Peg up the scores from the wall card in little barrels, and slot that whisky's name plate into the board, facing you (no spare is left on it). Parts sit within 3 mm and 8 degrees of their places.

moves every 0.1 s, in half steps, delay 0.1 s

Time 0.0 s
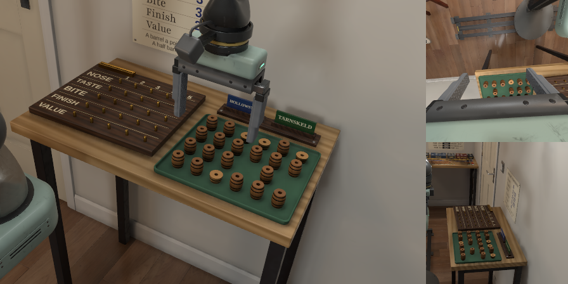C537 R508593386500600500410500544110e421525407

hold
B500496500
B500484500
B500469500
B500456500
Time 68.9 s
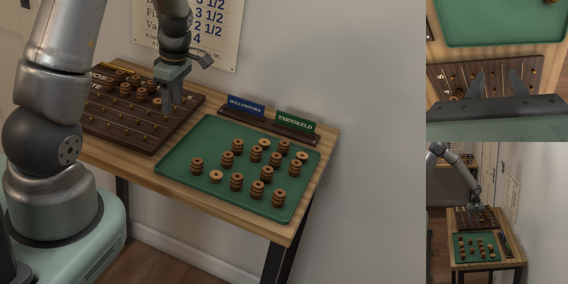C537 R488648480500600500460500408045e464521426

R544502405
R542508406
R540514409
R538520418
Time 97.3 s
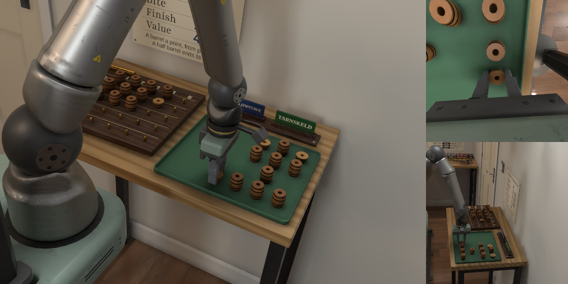C537 R516664438500600500460500408028e485524413

R490440513
R473440532
R457450552
R445466571
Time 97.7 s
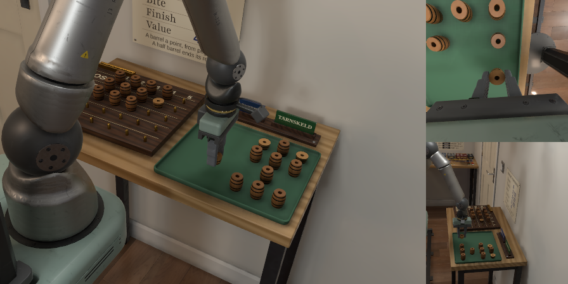C537 R514653440500600500460500409028e475518408

R435482581
R431494586
R431498586
R434500585
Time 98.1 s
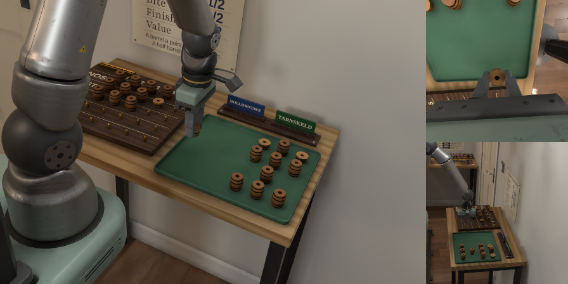C537 R499646459500600500460500408028e467517412

R434500585
R431504586
R432506584
R440508577
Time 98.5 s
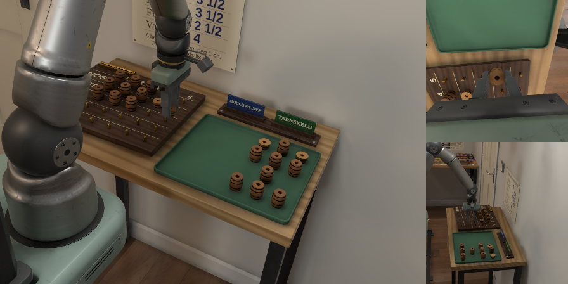C537 R484646478500600500460500408028e464519422

R447510565
R460512548
R475512532
R489506514
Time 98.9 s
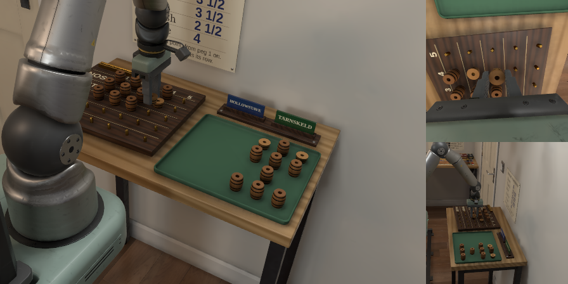C537 R472649492500600500460500408028e462523432

R496502505
R500500500
hold
R501502498
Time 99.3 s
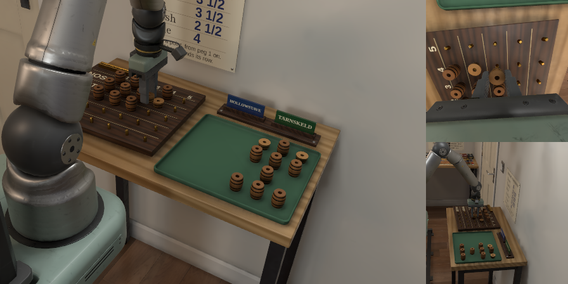C537 R471650494500600500460500408028e462524433

R500516500
R500530500
R500534500
R500530500
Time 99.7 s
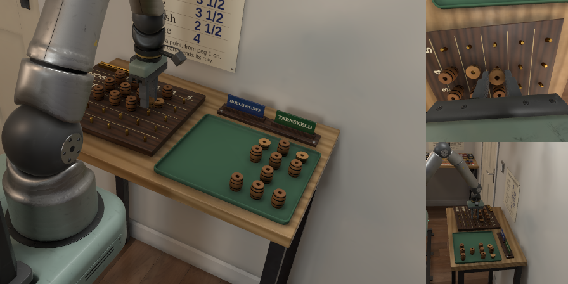C537 R471654494500600500460500408028e463526435

R500524500
R500522500
R500518500
R500512500
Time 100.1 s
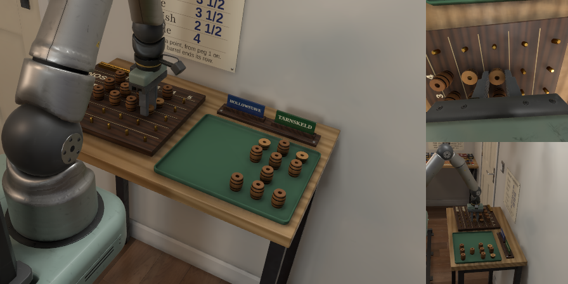C537 R471659494500600500460500408028e464528439

R500506500
hold
hold
R500502500500500500511
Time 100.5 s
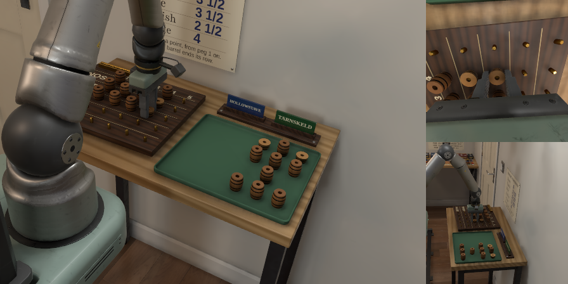C537 R471660494500600500460500408028e464529440

hold
hold
hold
R500492500
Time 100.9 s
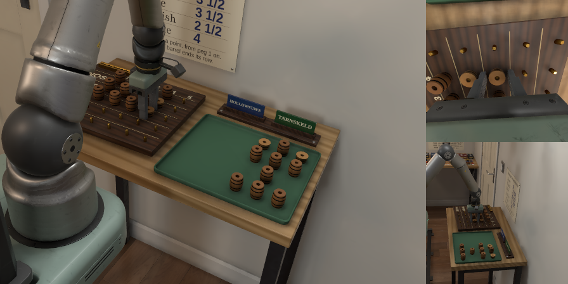C537 R471661494500600500460500408039e464529440

R500478500
R501462498
R504450498e486476469
R520452490500500500506
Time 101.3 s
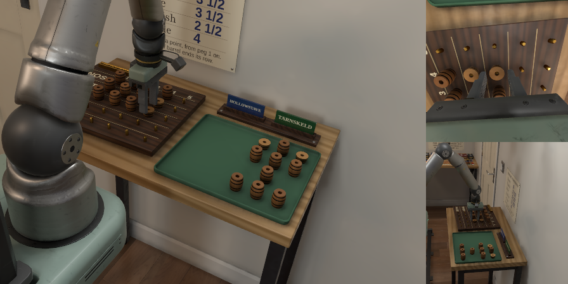C537 R471655494500600500460500408039e463527437

R544466479
R569482467
R583492458
R588496455
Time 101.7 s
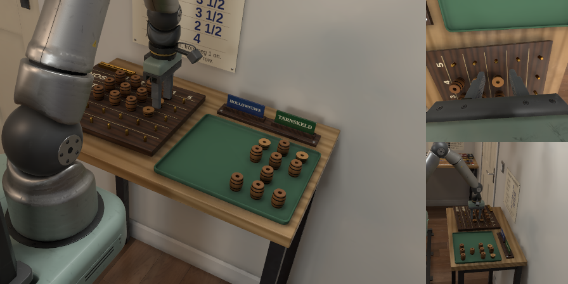C537 R482648488500600500460500408045e465523430

R591500454
R591502454
R591500454
R591500454
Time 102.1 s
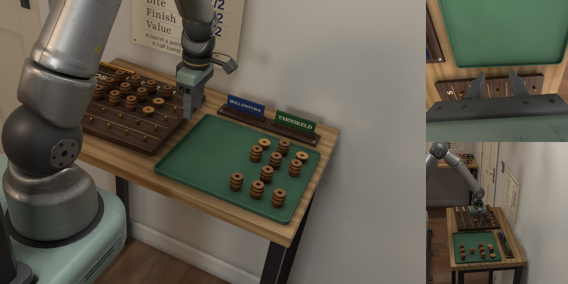C537 R503648478500600500460500408045e473523424

R591500454
R590502456
R590508456
R586516458
